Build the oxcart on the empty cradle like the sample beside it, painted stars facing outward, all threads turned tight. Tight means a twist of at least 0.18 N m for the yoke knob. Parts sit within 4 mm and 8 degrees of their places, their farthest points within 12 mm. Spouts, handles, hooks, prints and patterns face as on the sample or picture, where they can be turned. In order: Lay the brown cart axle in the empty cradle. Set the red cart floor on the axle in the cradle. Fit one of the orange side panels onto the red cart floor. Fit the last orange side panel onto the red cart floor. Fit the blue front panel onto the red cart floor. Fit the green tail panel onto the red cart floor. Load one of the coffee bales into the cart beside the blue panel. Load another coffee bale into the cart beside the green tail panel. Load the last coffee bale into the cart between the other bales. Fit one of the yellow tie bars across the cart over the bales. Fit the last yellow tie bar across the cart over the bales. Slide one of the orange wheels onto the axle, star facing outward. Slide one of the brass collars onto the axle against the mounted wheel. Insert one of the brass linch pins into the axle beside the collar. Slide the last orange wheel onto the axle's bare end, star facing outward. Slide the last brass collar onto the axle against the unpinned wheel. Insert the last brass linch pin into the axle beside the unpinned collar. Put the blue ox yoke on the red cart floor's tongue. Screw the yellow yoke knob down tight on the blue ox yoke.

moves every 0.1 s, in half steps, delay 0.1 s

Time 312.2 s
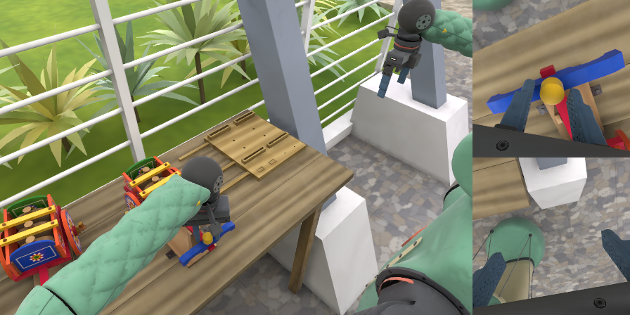C543 R618636475500600500574500568110e734627474 L481682373500600500401500488038e425617260

hold
hold
L500484497501500498532
L498466496
L492440494
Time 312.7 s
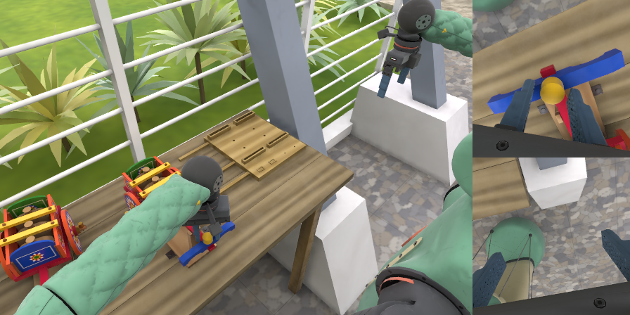C543 R617636475500600500574500568110e734627474 L480681373500600500401500489038e426617260

L484418491e509470486
L475406489
L466402487
L459402486
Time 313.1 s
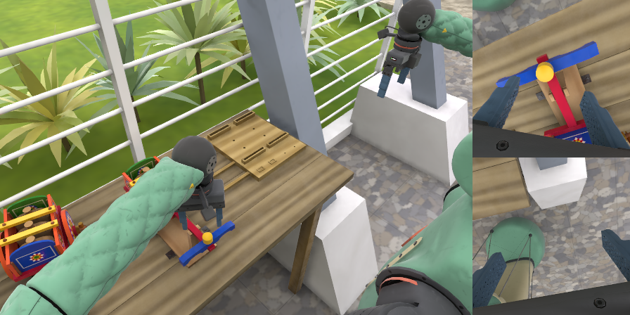C543 R618636475500600500574500568110e734627474 L477665372500600500401500489070e428611256

L455406485e511476481
L458412485
L463416487
L476436491
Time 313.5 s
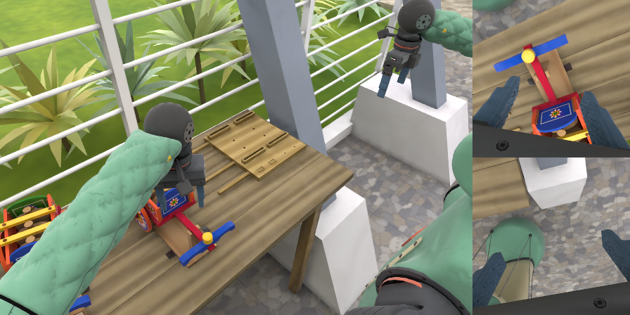C543 R617636475500600500574500568110e734627474 L468644369501600500401501489070e430607250

L488460495
L495480496
hold
hold
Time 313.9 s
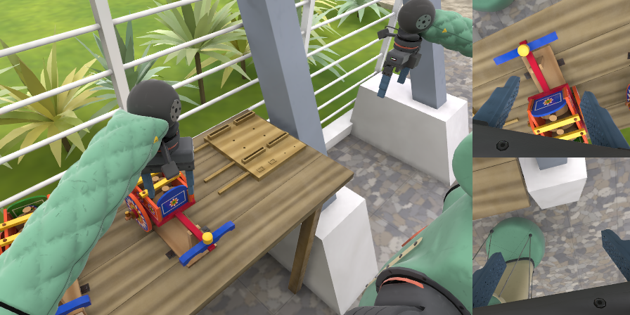C543 R617636475500600500574500568110e734627474 L464634368501600500401501489070e431605249

hold
hold
hold
hold
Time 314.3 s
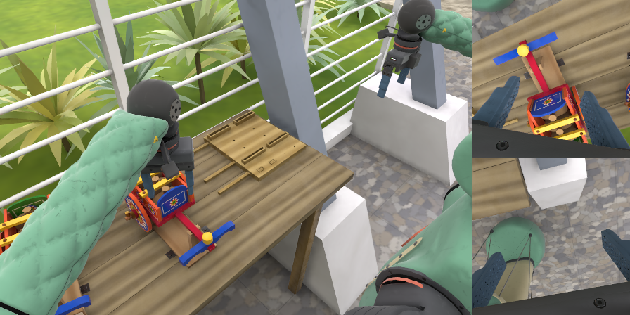C543 R617636475500600500574500568110e734627474 L464634368500600500401501489070e431605249

hold
hold
hold
hold
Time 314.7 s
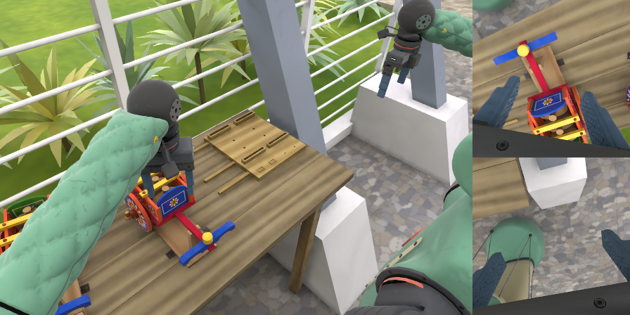C543 R617636475500600500574500568110e734627474 L464634368500600500401500489070e431605249

done
